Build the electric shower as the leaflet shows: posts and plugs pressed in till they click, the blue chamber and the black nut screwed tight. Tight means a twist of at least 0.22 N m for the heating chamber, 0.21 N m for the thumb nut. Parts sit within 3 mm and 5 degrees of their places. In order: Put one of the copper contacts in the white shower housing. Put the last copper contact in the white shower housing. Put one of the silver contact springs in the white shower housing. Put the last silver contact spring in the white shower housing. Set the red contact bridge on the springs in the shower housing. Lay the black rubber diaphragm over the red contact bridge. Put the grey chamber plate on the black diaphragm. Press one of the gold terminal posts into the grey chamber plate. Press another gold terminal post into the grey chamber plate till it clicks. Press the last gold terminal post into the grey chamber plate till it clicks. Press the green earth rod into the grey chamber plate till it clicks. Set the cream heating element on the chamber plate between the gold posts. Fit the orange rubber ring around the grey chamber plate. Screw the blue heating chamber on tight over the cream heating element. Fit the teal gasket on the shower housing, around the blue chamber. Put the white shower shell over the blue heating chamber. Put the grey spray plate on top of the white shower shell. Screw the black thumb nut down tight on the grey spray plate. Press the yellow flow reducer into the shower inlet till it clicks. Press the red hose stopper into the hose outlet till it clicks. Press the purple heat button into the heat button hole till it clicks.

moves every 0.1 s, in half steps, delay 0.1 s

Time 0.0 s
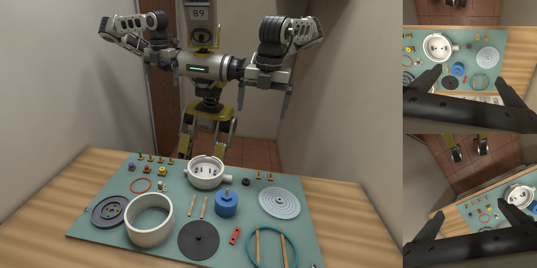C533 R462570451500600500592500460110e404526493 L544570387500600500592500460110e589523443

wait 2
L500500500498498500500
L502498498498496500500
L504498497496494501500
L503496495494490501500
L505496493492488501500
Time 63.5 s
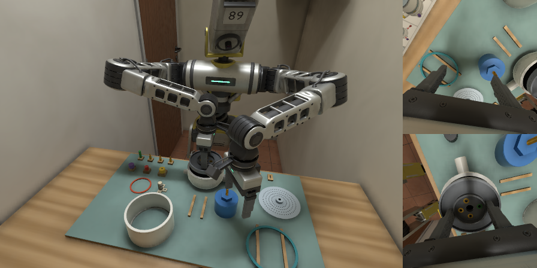C533 R506623396500600500481500402065e437549410 L526615345500600500468500595092e586550384

hold
R500504502502500500500
R500508502504500498500
R500510500506500499500
R500508500
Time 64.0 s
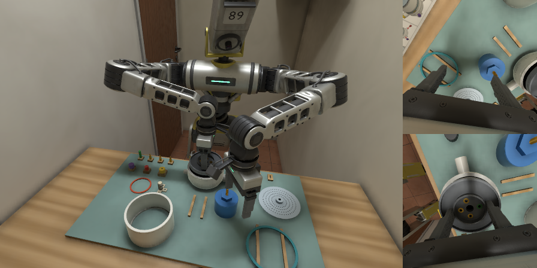C533 R506624397501600503481503402065e437551410 L526615345500600500468500595092e586550384

R500508500
R500508500
R500508500
R500508500
R500506500
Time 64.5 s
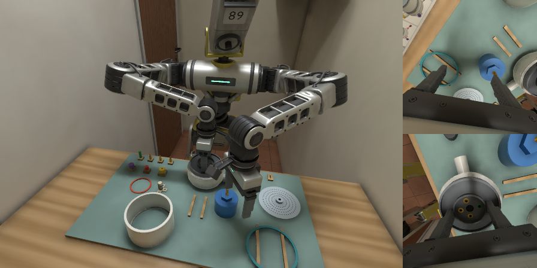C533 R506626396500600503481503402065e437552409 L526615345500600500468500595092e586550384

R500504500
R500504500498500500500
R500504500496500502500
R500504500496500502500
R500502500496500502500
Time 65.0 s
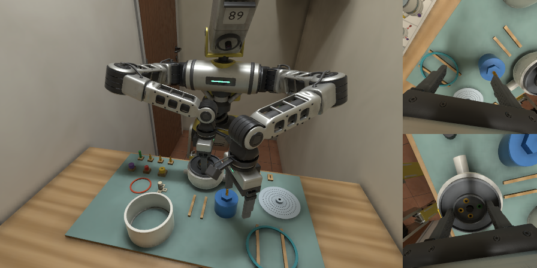C533 R506628397500600501481501402065e438552409 L526615345500600500468500595092e586550384

hold
hold
R500502500500500500510
R500502500500500500508
hold
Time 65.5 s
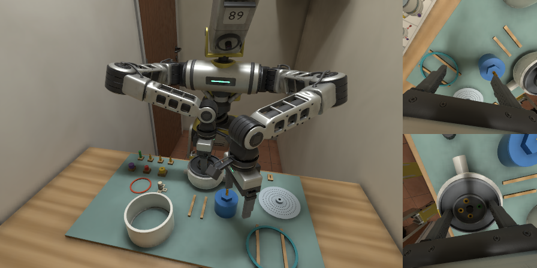C533 R506628396500600500481500402075e438552409 L526615345500600500468500595092e586550384

hold
R500496500
R500482502
R493468505
R468466519
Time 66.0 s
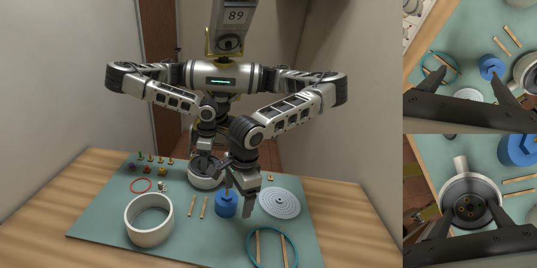C533 R506626397500600500481500402073e438551409 L526615345500600500468500595092e586550384

R442476534e442476536
R421492546
R412506552
R410518553500500500500
R410526553
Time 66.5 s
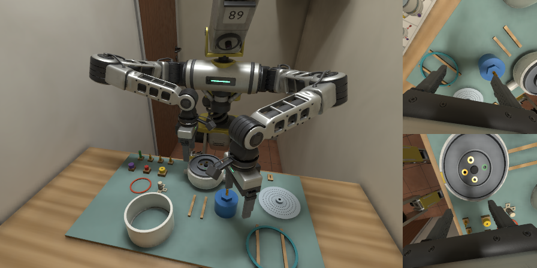C533 R485624409500600500481500402073e417549424 L526615345500600500468500595092e586550384

R417532550 L500500500
R427536543500500502460
R446532533500500502460e460518554
R464524522502500500460
R481512510
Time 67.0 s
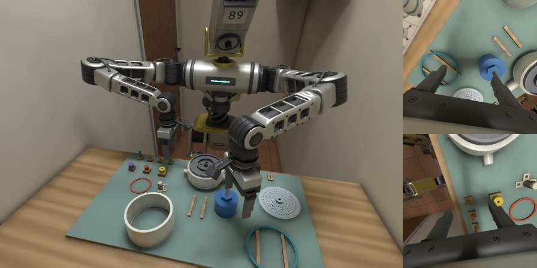C533 R468632419500600500481500402073e403555441 L526615345500600500468500595092e586551384

hold
R500500500500500502462
hold
hold
hold
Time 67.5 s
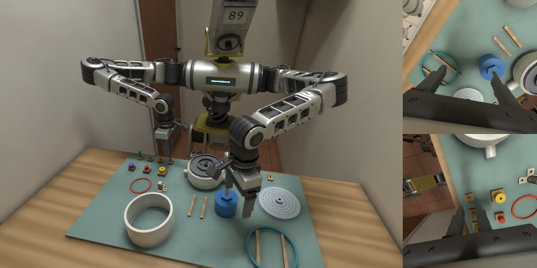C533 R467632419499600500481500402023e402555441 L526615345500600500468500595092e586550384

hold
R502514500500500498494
R502528500
R502534500
R502528500
R500516500
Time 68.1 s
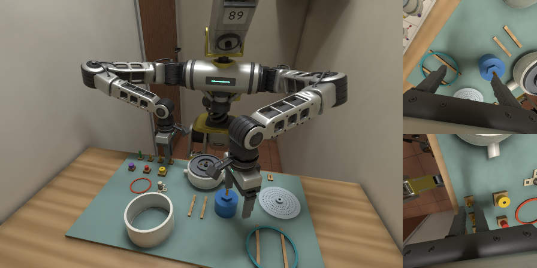C533 R468638419500600500481500402017e403558440 L526615345500600500468500595092e586550384

R500506500
hold
R500500500500500500483
hold
hold
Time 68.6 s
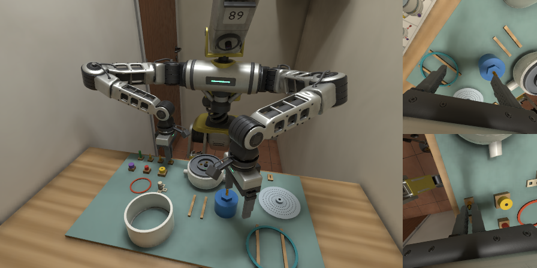C533 R468639419500600500481500402004e403559439 L526615345500600500468500595092e586550384

hold
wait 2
R500482498
R504462496
R519442490
R536432481e525454472
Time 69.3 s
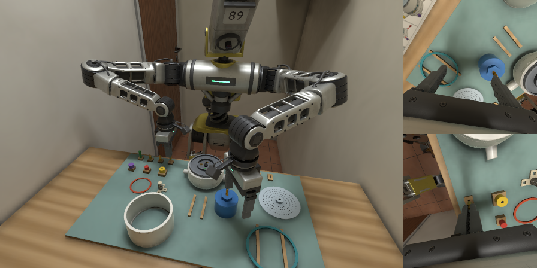C533 R469632418500600500481500402003e403555439 L526615345500600500468500595092e586550384

R555430469
R570434463
R583450456500500500500
R589468451
R594482449e587482430
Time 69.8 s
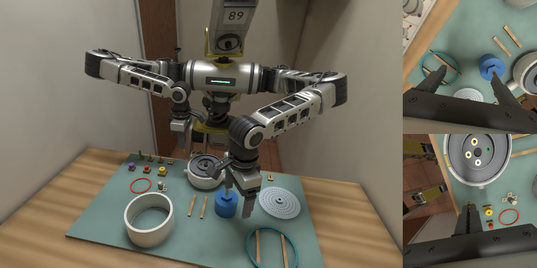C533 R486617409499600500481500402003e415546427 L526615345500600500468500595092e586551384

R594490449e589488439
R587500452e584498448
R572514459
R545528474
R517532490
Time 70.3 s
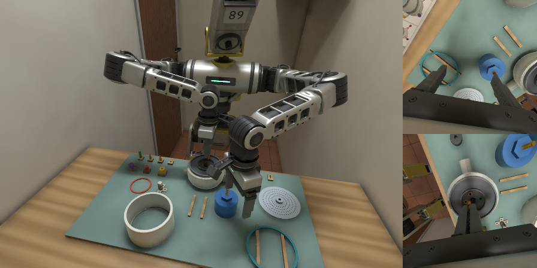C533 R509618397500600500481500402003e440545410 L526615345500600500468500595092e586550384

R500522498
R498508498
hold
hold
R500506500
R500512500
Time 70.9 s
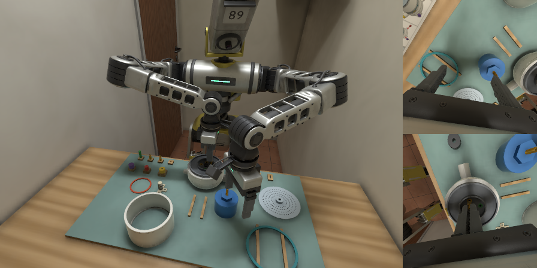C533 R509621397500600500481500402003e440547409 L526615345500600500468500595092e586550384

R500514500
R500514500
R500514500
R500514500
R500518500
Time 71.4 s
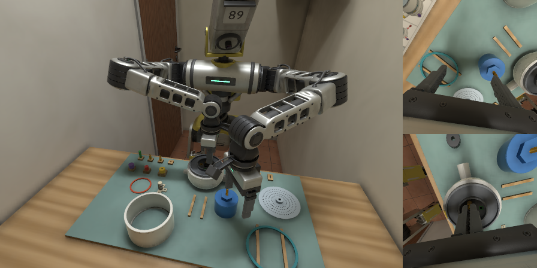C533 R509624397500600500481500402003e441548409 L526615345500600500468500595092e586550384

R500522500
hold
hold
hold
R500512500
R500504500500500500510
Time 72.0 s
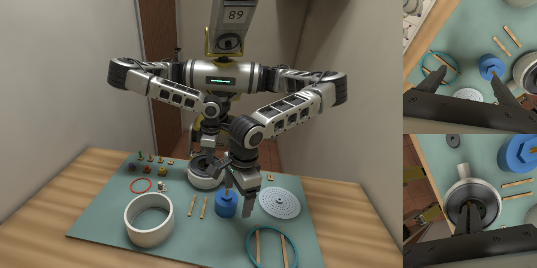C533 R509624397500600500481500402003e441549409 L526615345500600500468500595092e586550384

R500502500
hold
hold
R500496500
R498482500
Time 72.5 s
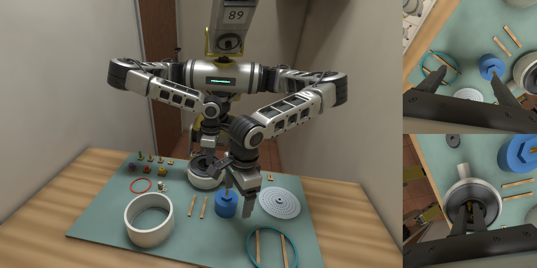C533 R509625397500600499481500402013e441549409 L526615345500600500468500595092e586550384

R492468503
R466474517
R437490530500500500504
R414508540e423496547
R405520543500500500504
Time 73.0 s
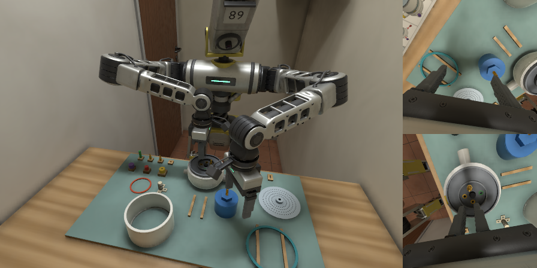C533 R500620401500600499481499402017e433546413 L526615345500600500468500595092e586550384

R403528545
R405530545
R405528547
R405528545502500502500
R407528543e434524598
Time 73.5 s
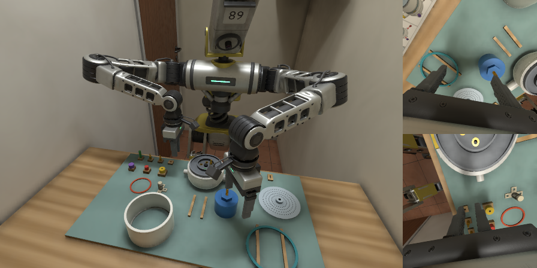C533 R474627413501600499481499402022e410550432 L526615345500600500468500595092e586550384

R416526540
R435518530
R456512520
R479506510
R494502503
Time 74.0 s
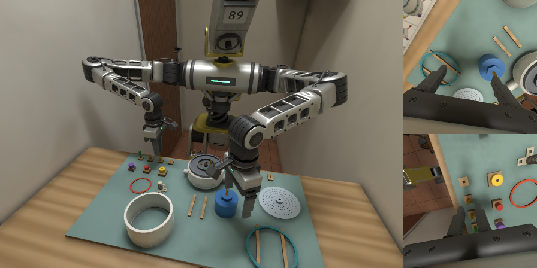C533 R456632421500600499481500402022e396558456 L526615345500600500468500595092e586550384

hold
hold
R502514500500500500495
R502526502
R502532502
R502528500
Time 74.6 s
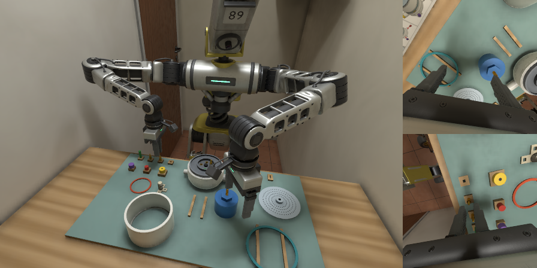C533 R457635421500600500481500402017e396559455 L526615345500600500468500595092e586550384

R500518500
hold
R500500500
R500498500500500500483
hold
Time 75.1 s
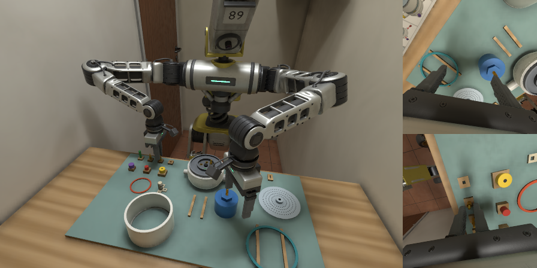C533 R457639421500600500481500402017e397560454 L526615345500600500468500595092e586550384

R500500500
hold
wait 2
R500482498
R501462492
R501450468
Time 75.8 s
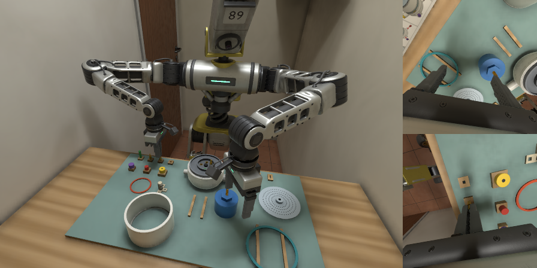C533 R457635421500600500481500402003e396559454 L526615345500600500468500595092e586550384

R502448442
R502452418
R504458404
R510462399
R522466402
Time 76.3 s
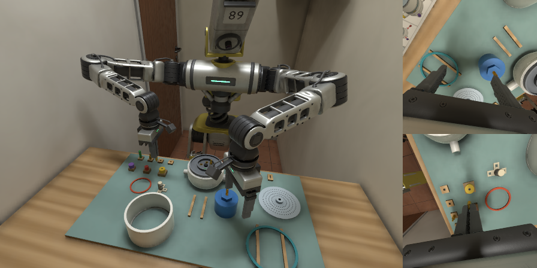C533 R458624402500600500481500402003e400553446 L526615345500600500468500595092e586550384

R545474412e554472425
R570482427e564476420
R590488449
R601494472
R602494504
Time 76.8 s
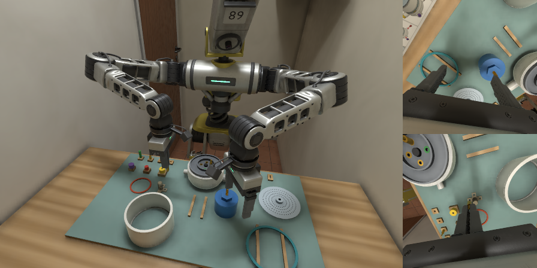C533 R474618383500600500481500402003e415548426 L526615345500600500468500595092e586550384

R599490534
R591488557e549478473
R582488568e546474479
R572498567e544482480
R560510560
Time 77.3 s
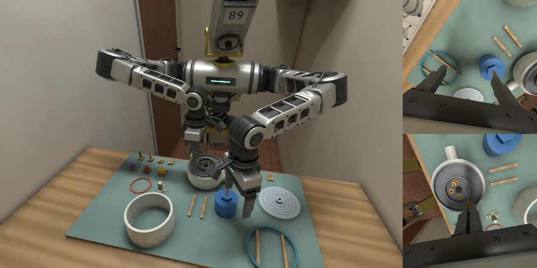C533 R499616395500600499481499402003e430543415 L526615345500600500468500595092e586550384

R536524538
R515530514
R502522502
hold
hold
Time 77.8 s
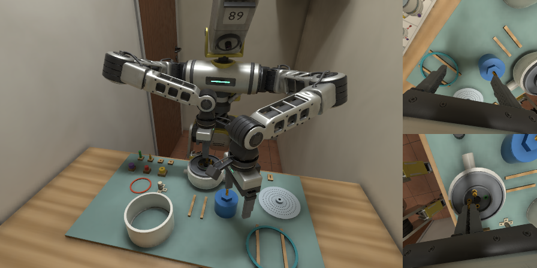C533 R505621401500600500481500402003e437544412 L526615345500600500468500595092e586551384

hold
R500506500
R500512500
R500514500
R500514498
R500514500
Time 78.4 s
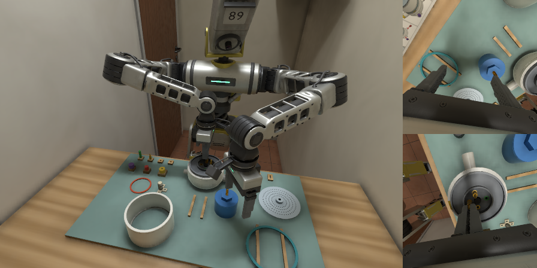C533 R505623401500600500481500402003e437546411 L526615345500600500468500595092e586551384

R500514500
R500518500
R500522500
hold
hold
